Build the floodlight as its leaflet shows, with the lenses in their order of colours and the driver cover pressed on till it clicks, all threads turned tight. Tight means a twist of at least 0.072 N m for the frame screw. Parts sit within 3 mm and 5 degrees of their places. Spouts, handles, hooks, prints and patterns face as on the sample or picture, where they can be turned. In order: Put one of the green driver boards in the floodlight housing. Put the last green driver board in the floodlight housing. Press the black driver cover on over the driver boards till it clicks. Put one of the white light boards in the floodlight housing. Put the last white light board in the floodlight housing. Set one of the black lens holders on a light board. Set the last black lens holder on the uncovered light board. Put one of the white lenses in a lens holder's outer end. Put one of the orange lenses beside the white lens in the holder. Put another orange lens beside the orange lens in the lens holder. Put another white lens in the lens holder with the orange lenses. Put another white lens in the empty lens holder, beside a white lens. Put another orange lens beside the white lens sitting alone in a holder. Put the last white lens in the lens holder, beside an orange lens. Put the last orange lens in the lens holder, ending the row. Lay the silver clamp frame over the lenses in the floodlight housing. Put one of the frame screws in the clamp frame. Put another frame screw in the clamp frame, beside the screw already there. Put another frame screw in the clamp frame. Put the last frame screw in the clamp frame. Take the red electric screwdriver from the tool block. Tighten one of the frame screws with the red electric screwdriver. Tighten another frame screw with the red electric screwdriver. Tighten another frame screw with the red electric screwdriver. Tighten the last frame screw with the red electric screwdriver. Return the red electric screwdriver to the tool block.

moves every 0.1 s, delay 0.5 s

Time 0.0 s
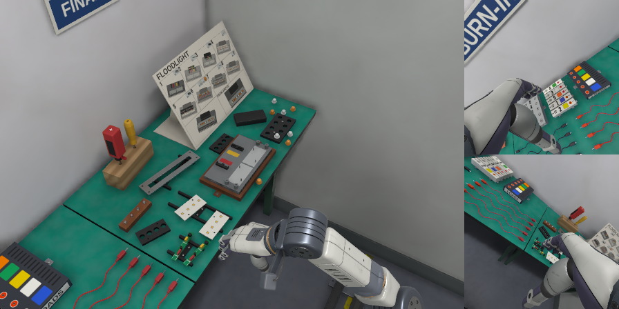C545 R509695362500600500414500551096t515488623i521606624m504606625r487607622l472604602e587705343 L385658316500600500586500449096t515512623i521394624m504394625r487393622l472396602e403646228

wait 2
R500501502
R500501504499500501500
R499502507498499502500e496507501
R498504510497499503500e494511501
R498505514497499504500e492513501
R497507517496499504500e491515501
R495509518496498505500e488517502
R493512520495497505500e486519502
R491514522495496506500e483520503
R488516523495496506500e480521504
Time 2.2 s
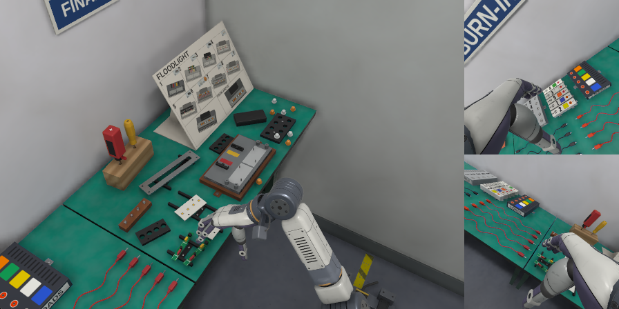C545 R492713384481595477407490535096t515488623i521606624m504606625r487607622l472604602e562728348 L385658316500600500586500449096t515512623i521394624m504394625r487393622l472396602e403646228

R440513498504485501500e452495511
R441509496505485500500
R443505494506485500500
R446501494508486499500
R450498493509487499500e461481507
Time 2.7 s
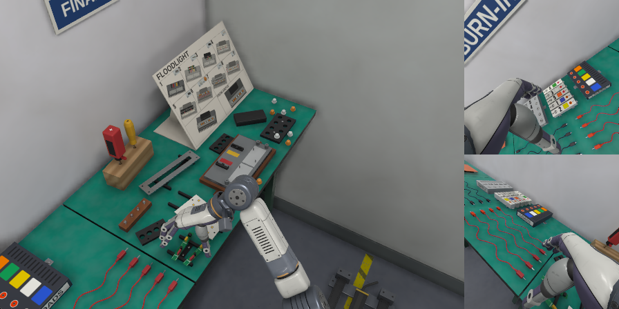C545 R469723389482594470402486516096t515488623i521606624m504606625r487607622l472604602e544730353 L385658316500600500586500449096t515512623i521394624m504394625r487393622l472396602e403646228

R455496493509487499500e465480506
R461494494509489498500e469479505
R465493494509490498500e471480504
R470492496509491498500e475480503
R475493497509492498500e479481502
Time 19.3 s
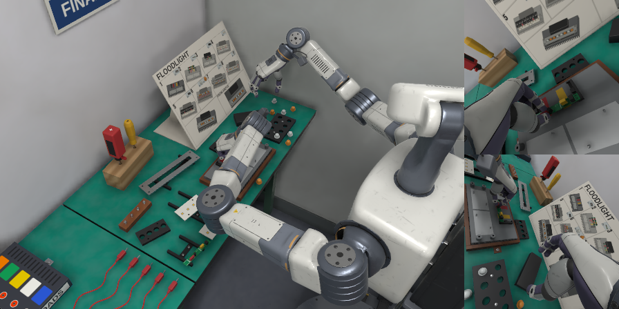C545 R532721551500600500403500476065t515507624i523587626m506587625r490540566l478539560e610707513 L500749493506600497590494456000t516461624i517445626m507455563r490457556l478458551e494701404

L502502498503501505500
hold
hold
hold
hold
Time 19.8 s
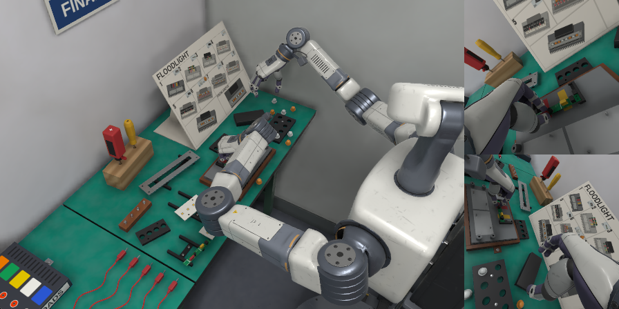C545 R532721551500600500403500476065t515507624i523587626m506587625r490540566l478539560e610707513 L500750493494600505591507458000t516461624i517445626m507455563r490457556l478458551e493701403

hold
L499501500
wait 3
Lt500496499i500504499
L500502500t499500500i500500501
Lt500502500i500498500
L500501500t500504500i500496500
Li500496499
hold
hold
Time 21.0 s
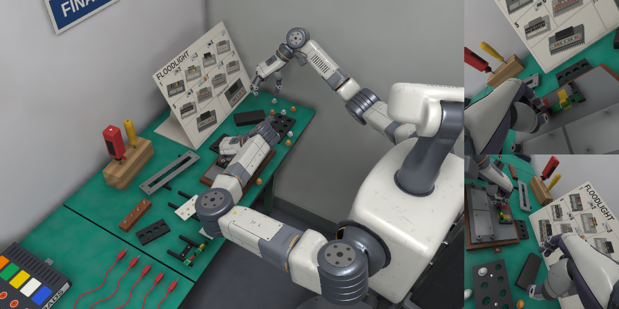C545 R532721551500600500403500476065t515507624i523587626m506587625r490540566l478539560e610707513 L500750493492599507590511457000t516462624i517445626m507455563r490457556l478458551e492702402

hold
Li499500500m500499503r500501502l500501501
Lt500501500i499500500m500500505r500502506l501502505
Lm500503506r500501505l500501504
L500499500m500502506r500501503l500501503
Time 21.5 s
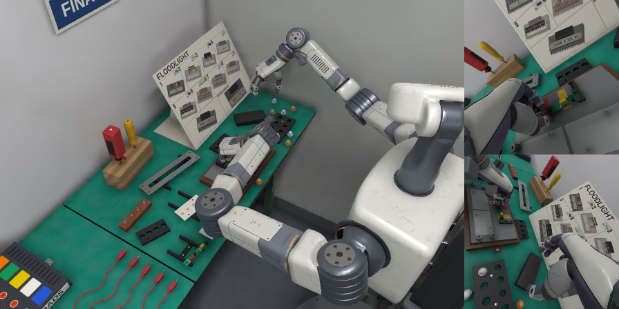C545 R532721551500600500403500476065t515507624i523587626m506587625r490540566l478539560e610707513 L500751493492599507590510457003t516466624i517440626m507455563r490457556l478458551e492702402

Lm500499504r500502504l501502503
Lm500499504l501502503
hold
Lr500500502
Lm500500501l500499501
L500496500
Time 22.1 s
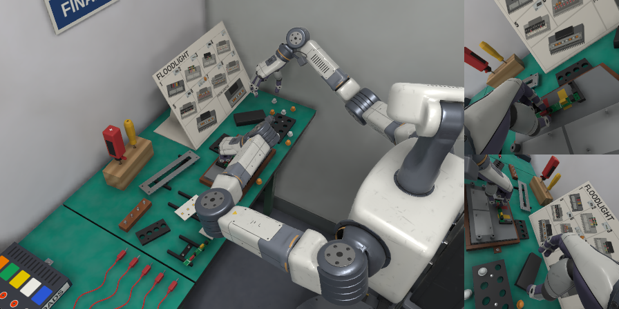C545 R532721551500600500403500476065t515507624i523587626m506587625r490540566l478539560e610707513 L500750493492599507590510457003t516466624i516440626m507457570r490459561l478460555e493702402

L500488500r500499501l500499501
L498484494t499502500i499498500l500500501
L494485482500501501500
L490490467e478495472
L486493454500502501500t500501500i500499500e472496460
L483497446500502500500e471498451
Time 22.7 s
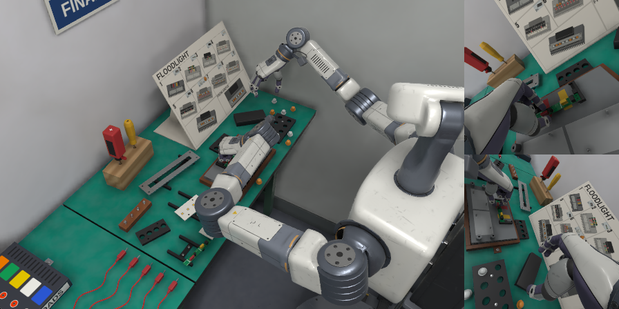C545 R532721551500600500403500476065t515507624i523587626m506587625r490540566l478539560e610707513 L500748493492599507590510457004t516466624i516440626m507456574r490460565l479461559e492701402

L483499444499503500500e474500447
L483501443499503500500e477499444
L483502443499503500500e481498442
L482503443499502500500e485497441
L482503444499502500500e489495439
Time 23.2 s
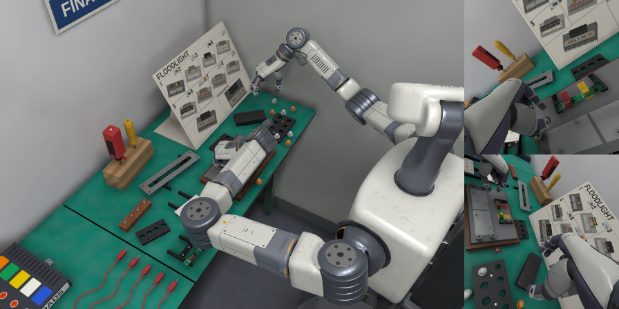C545 R532721551500600500403500476065t515507624i523587626m506587625r490540566l478539560e610707513 L496743478490599507589512456006t515468624i515438626m507456574r490460566l478461559e485699392

L483504444499502500500e493494437
L483504444499503500500e498492434
L483505445499503500500e503492433
L483505445500503501500e509490432
L483506444500502501500e514487431
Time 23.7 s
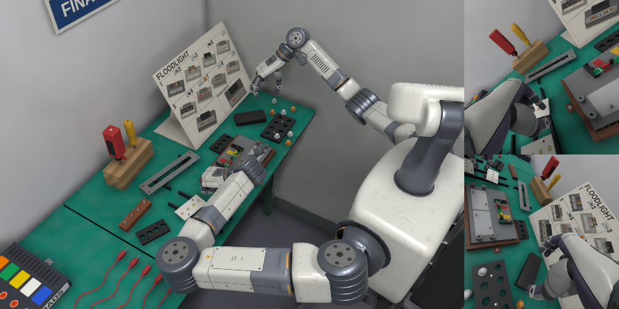C545 R532721551500600500403500476065t515507624i523587626m506587625r490540566l478539560e610707513 L486744447490599507587512451007t515469624i515438626m507456574r490460566l478461559e473698358

L483507445500502500500
L485508451499502500500
L488509461499502500500
L493507475
L497504489
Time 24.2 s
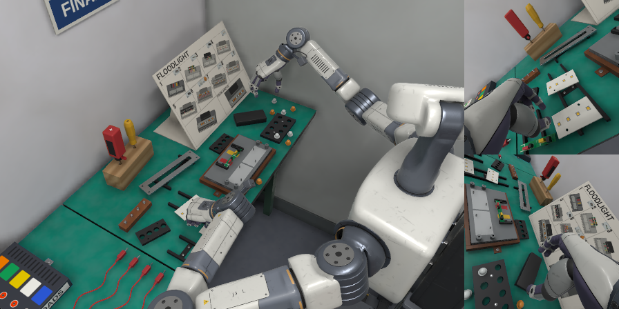C545 R532721551500600500403500476065t515507624i523587626m506587625r490540566l478539560e610707513 L478747419489599507584513447007t515469624i515438626m507456574r490460566l478461559e476693324

L499501497
hold
hold
L500507501500501500500
L500514501
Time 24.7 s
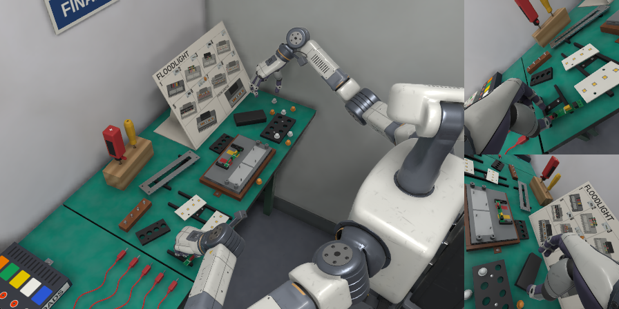C545 R532721551500600500403500476065t515507624i523587626m506587625r490540566l478539560e610707513 L473750402490599507583512445007t515469624i515438626m507456574r490460566l478461559e484689305

L500517500
L500514500
L500508500
hold
hold
Lt500495500i500505500
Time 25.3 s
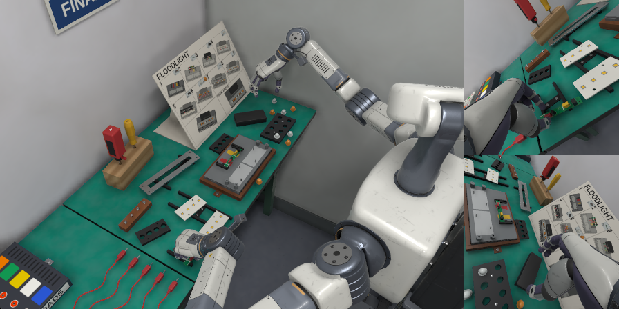C545 R532721551500600500403500476065t515507624i523587626m506587625r490540566l478539560e610707513 L473754402490599506582512444007t515469624i515438626m507456574r490460566l478461559e484690305

hold
Lt500495500i501506500
Lt500495500i501506500
Lt500496500i501506500
Lt500495500i501506499
Lt501497499i501505498
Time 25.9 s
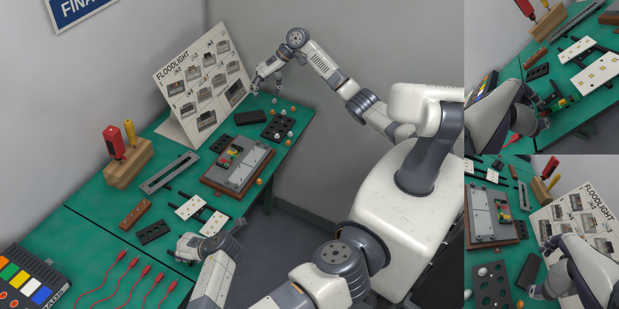C545 R532721551500600500403500476065t515507624i523587626m506587625r490540566l478539560e610707513 L473756402490599507582512444006t515468624i515439626m507456574r490460566l478461559e484691305

Lt501492497i501509496m500500497r500500497l501499498
Lt501491496
Lt501490497i502510497m500500497r500500497l501499497
Li502510497m500500497r500500497
Lm500500497r500500497l500500498
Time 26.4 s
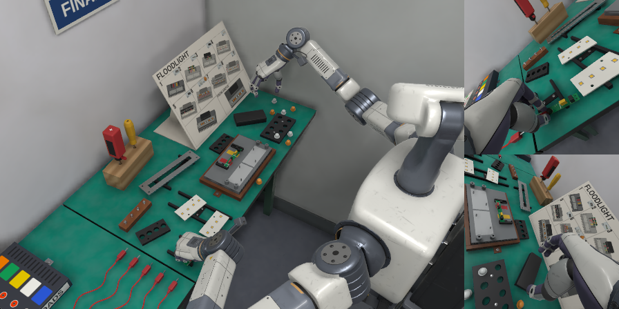C545 R532721551500600500403500476065t515507624i523587626m506587625r490540566l478539560e610707513 L473756402490599507582512444000t515463625i516445626m507456574r490460566l478461559e484691305

Lm500500497r500500497l500500498
hold
L500498500m500500497r500500497l500499498
L500494500
L501488505
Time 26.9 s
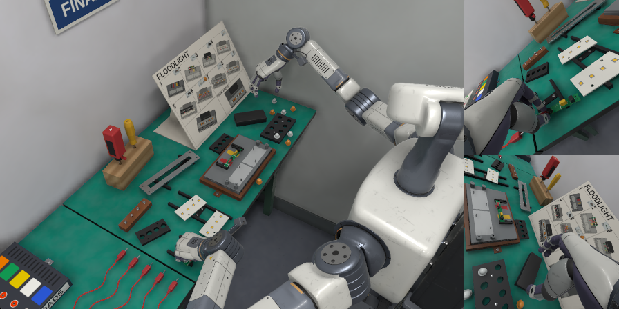C545 R532721551500600500403500476065t515507624i523587626m506587625r490540566l478539560e610707513 L473756402490599507582512444000t515462624i517446626m507456570r490460562l479460556e484691305

L503483513500499500500m500500497r500499498l500499498
L506482527500498499500
L509484540500497499500e479507545
L511487550500497499500m500499499r499499499e477509558
L512490553500497499500e480508563
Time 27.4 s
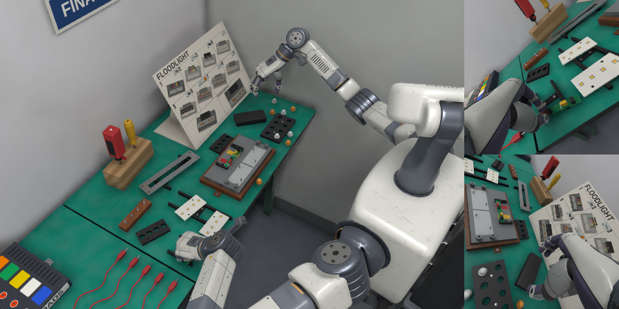C545 R532721551500600500403500476065t515507624i523587626m506587625r490540566l478539560e610707513 L473755402490599507582512444000t515462625i517446626m507456566r490460558l479459553e484690305

L513492553500497499500
L513493553499497499500r500498499l500500499
L513495553499497499500
L512496553500497499500
L512496553e504503558
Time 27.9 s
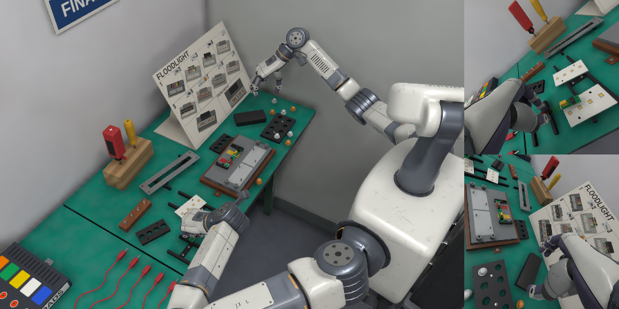C545 R532721551500600500403500476065t515507624i523587626m506587625r490540566l478539560e610707513 L478747422491599506585511448000t515462625i517446626m507455563r490458556l478458552e475694327

L512497552500497499500e507501556
L513498553500497499500e511500556
L513499553500497499500
L512499554501497499500
L512501552500497499500
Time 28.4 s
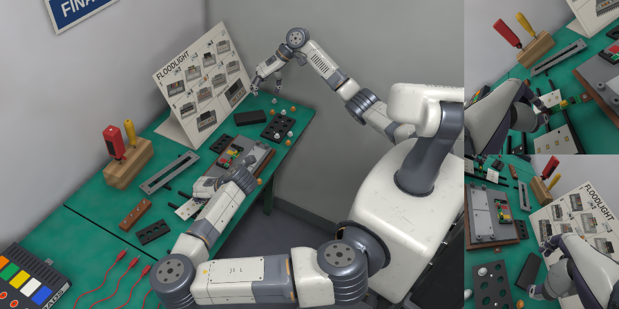C545 R532721551500600500403500476065t515507624i523587626m506587625r490540566l478539560e610707513 L483744446493600505587509452000t515462625i517446626m507455562r490457556l478458551e473697353

L513502552500497499500
L513503552e528499548
L511506546501498500500e527498541
L508508535501498500500t502491497
L504508522
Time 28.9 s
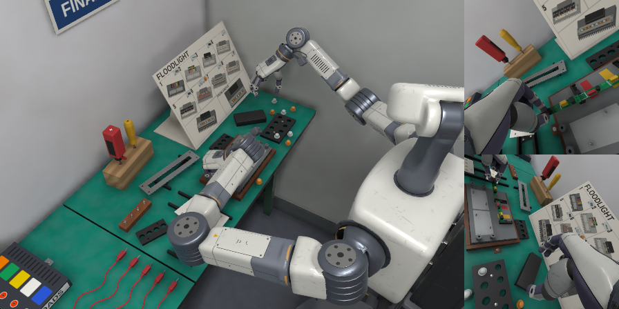C545 R532721551500600500403500476065t515507624i523587626m506587625r490540566l478539560e610707513 L490744475495600504590506457000t515462625i517446626m507455562r490457555l478458551e481698386

hold
L500501502
hold
hold
L499501501495500495500
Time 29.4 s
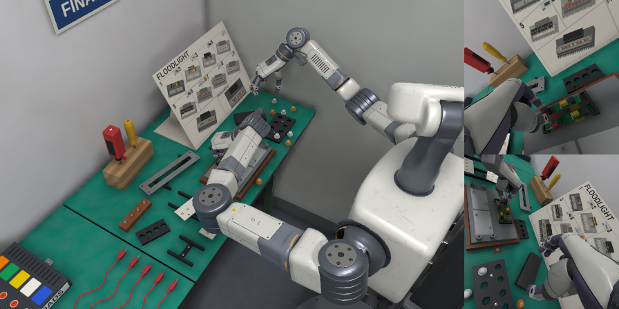C545 R532721551500600500403500476065t515507624i523587626m506587625r490540566l478539560e610707513 L494746495496600504592506460000t515462625i517446626m507455562r490457555l478458551e491698402

L498502501490500491500
L498502502488501489500
L499502502489501490500
L499503501493501493500
L500503500497500497500
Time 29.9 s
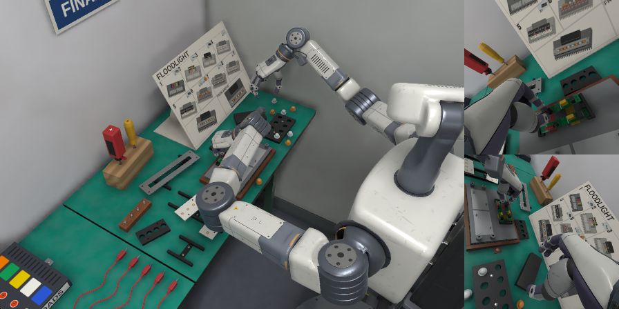C545 R532721551500600500403500476065t515507624i523587626m506587625r490540566l478539560e610707513 L494747496496600504592506460000t516462624i517446626m507455562r490457555l478458551e493699404

L500503500
L501502502
L501503501502500499500
L500504500504500497500
L497504500504498498500
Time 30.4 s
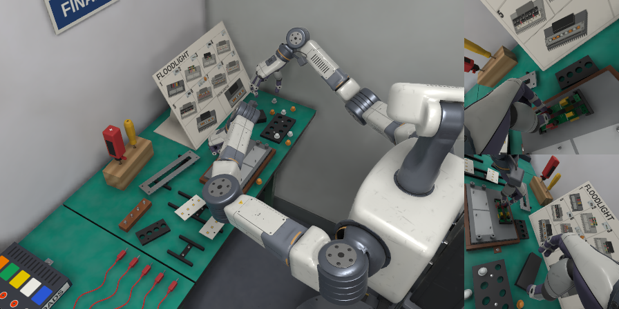C545 R532721551500600500403500476065t515507624i523587626m506587625r490540566l478539560e610707513 L494748496511599488590485460000t516462624i517446626m507455562r490457555l478458551e497697409

L496503501503497500500
L499503501504497505500
L502503499505499509500
L503502498506500511500e495501495
L503503497505501509500
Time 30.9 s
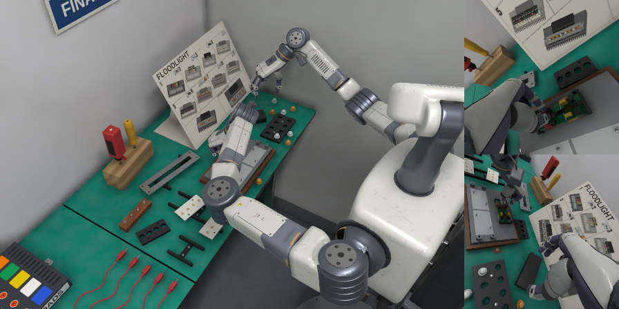C545 R532721551500600500403500476065t515507624i523587626m506587625r490540566l478539560e610707513 L494749496514599491590484460000t516462624i517446626m507455562r490457555l478458551e497698408

L502502498504501506500
L501502499
hold
hold
Lt501495499i500505499
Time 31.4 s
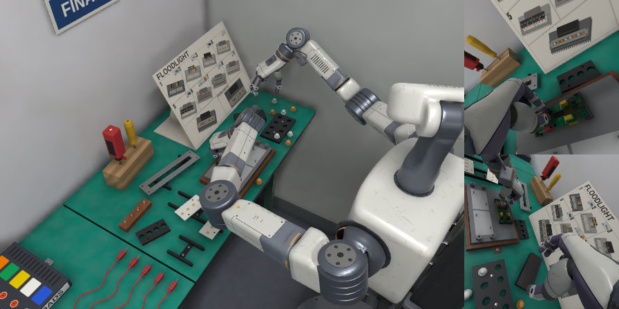C545 R532721551500600500403500476065t515507624i523587626m506587625r490540566l478539560e610707513 L494750497502600499592498462000t515462624i517446626m507455562r490457555l478458551e495699406

L500503500t500501500i500501500
Lt500502500i500498500
L500501500t500504500i500496500
Lt500505499i499491499m500501503r500501502l500501501
Li499490498m500501506r500504504l501502505
Lt500505500i499490497r500501505l500501504
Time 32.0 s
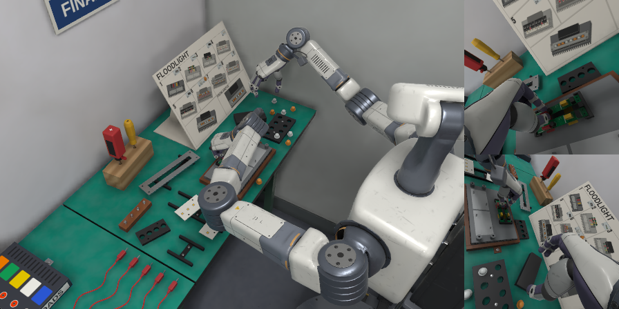C545 R532721551500600500403500476065t515507624i523587626m506587625r490540566l478539560e610707513 L494750496499600502592502461000t515462624i517446626m507455562r490457555l478458551e494700405

Li499494499m500503505r500501503l501502504
Lt499505501i499501501m500502504r500500506l501501504
Lm500501504l501501504
R499501501500502500500 L501497500t499505501i500504501r500501505l500499503
R497503502500506500500 L501490500t499506501r500500502l500500502
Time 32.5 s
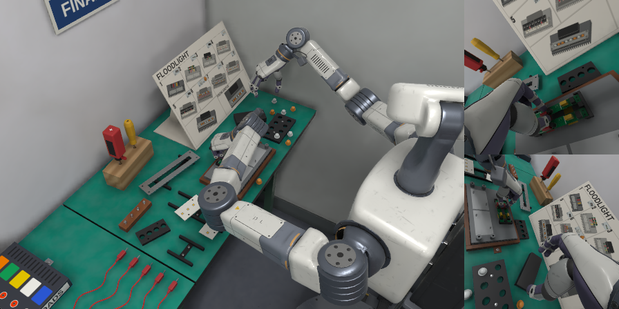C545 R532721551500600500403500476065t515507624i523587626m506587625r490540566l478539560e610707513 L494750496499600502592502461002t515466624i516442626m507456565r490458557l478459552e494700405

R495506503500511500500 L500484499499502500500t500519501i500489500m499499502
R493510504500516500500 L498482497499506500500t500524500i499477500
R492512505500519500500 L496484493500511500500t500531500i499466500
R491512505500521500500 L492483487500515500500t500529499i500469499
R491512505500521500500 L489483481500518500500t501521498i501477497e475490470
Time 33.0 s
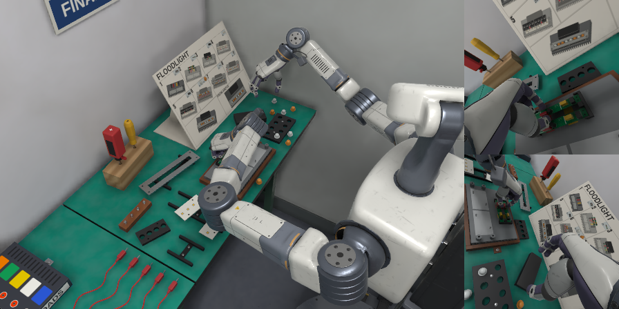C545 R532721552500600500403500477065t515507624i523587626m506587625r490540566l478539560e610708513 L494750496499600501592502461006t515469624i515439626m507458572r490460565l479461559e494699405

R491512505500521500500 L489485478500520499500t501511498e474490465
R492513505501520500500 L489488477500520500500
R492514505501520500500 L488489477500520500500i500498500
R492513505501520500500 L488490476500520500500
R493513505500520500500 L487492476500520499500
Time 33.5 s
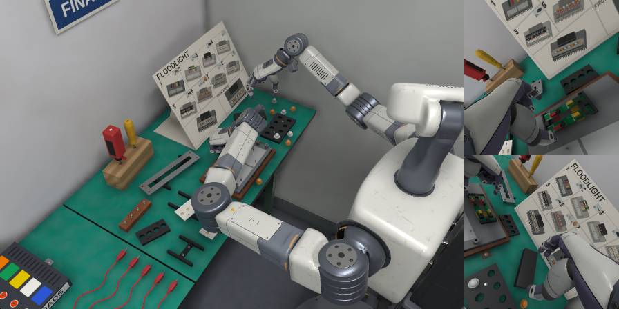C545 R529726554500600500400500503065t515507624i523587626m506587625r490540566l478539560e611712512 L493742494499600501586502449055t514502625i514406626m506457574r490460566l479461560e489696401

R493513504500520500500 L487492476500520499500
R494514504500521500500 L487493476500519500500
R494515504500521500500 L488493475499520500500
R495515504500521500500 L488494475499520500500
R494515503501520500500 L487494475499520500500e493493468
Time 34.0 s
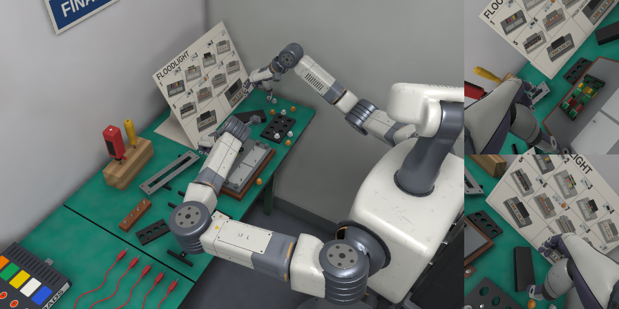C545 R524733556500600500409500541065t515507624i523587626m506587625r490540566l478539560e611717509 L487735481499600501561502421072t515512623i515394624m506457574r490460566l479461560e477692379

R495515502501520500500 L487496475500520500500
R496515502500520500500 L487495475500520499500
R497515502500520500500 L487495476500519499500
R497516502500521500500 L487495475499520500500
R497516502500520500500 L487496476499520500500
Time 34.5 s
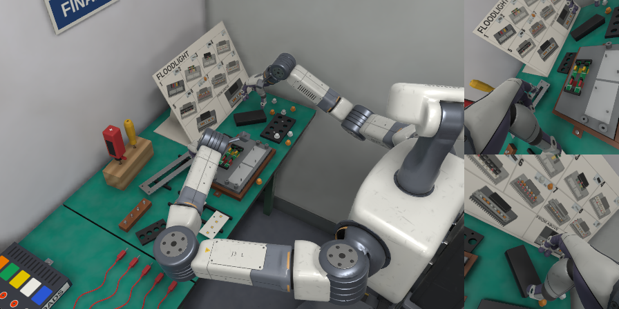C545 R521739558500600499427500568065t515507624i523587626m506587625r490540566l478539560e608720507 L481732470499600501534501406072t516513623i515394624m506457574r490460566l479461560e473691365

R498515501500519500500 L487496475499520500500
R499511501501515500500 L487496475500520500500
R500508500500511500500 L488496476500519500500
R500504500500506499500 L490497481500515500500
L494498488500511500500
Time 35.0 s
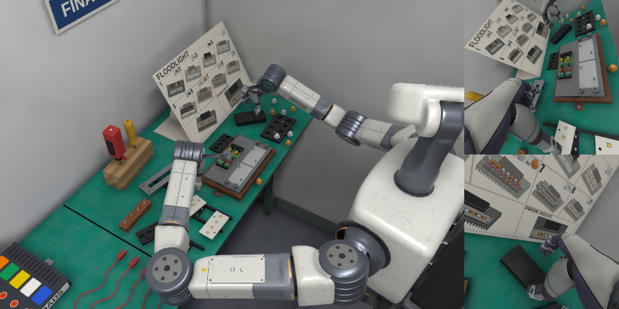C545 R520746559500600500454500589065t515507624i524587626m506587625r490540566l478539560e602723503 L475730458500600501501501400072t516513623i515394624m506457574r490460566l479461560e471690352

L497500494
hold
hold
R501507500
R500513500500499500500
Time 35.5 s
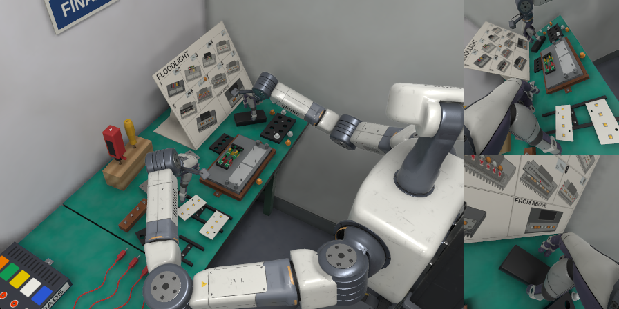C545 R519752560500600500477500597065t515507624i524587626m506587625r490540566l478539560e598724500 L469728446500600500469500405072t516513623i515394624m506457574r490460566l479461560e472690344

R500517500
R500513500
R500508500
hold
R500500500
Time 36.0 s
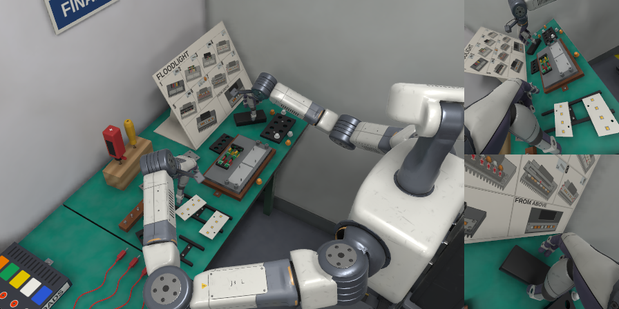C545 R519752560500600500477500597065t515507624i524587626m506587625r490540566l478539560e598724500 L469728444500600500465500406072t516513623i515394624m506457574r490460566l479461560e472691343

Rt500505500i500496500m501495500
hold
Rt500505500i500496500m500495500
Rt500505500i500496500m500495500
Rt500504500i500495500m500495500
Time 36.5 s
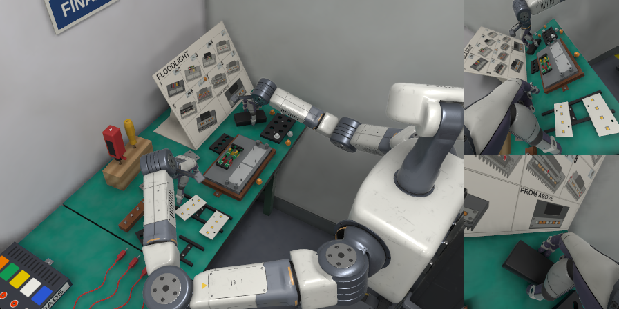C545 R519758560500600500476500597065t515507624i524587626m506587625r490540566l478539560e598726499 L469728444500600500465500406072t516513623i515394624m506457574r490460566l479461560e472691343

Rt500504500i500495500m500495500
Rt500499500i500495500m500501500
Rt500507499m500496499r500500499
Rt502526496i499489499m500488497r500500498l501501498
Rt504542488i498482496m499480494r500500497
Rt504545485i498478495m499478493r500500497l501500497
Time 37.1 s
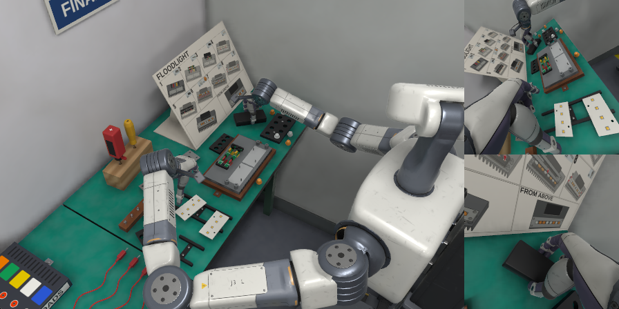C545 R519758560500600500476500597053t515512624i523580626m506580626r490540566l478539560e598726499 L469728444500600500465500406072t516513623i515394624m506457574r490460566l479461560e472691343

Rt504546484i498476494m499476492r500500497l501500497
Ri498475494r500500497
Rr500500497l500500498
Rr500500497l500500498
hold
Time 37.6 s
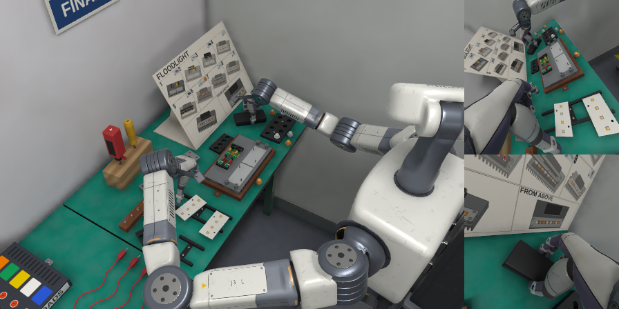C545 R519758560500600500476500597049t515515624i523579626m506578625r490540564l479540558e598726499 L469728444500600500465500406072t516513623i515394624m506457574r490460566l479461560e472691343

R500498500r500501497l500501498
R500494500
R499486497500498501500
R496479490500494501500r500501499l500501498
R493476478500489500500
R488477465500484500500
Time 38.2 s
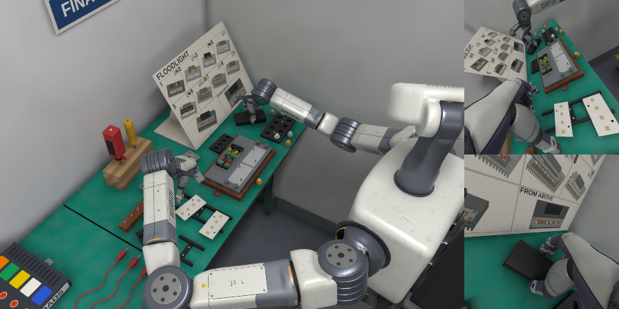C545 R519758560500600500476500597048t515515625i523578626m506578625r490540559l479539554e598726499 L469728444500600500465500406072t516513623i515394624m506457574r490460566l479461560e472691343

R485480454500482499500r499501499e504504499
R483484449500481500500e501504498
R482487449500481500500
R482491449499481500500r500502499l500501500
R482493448499481500500
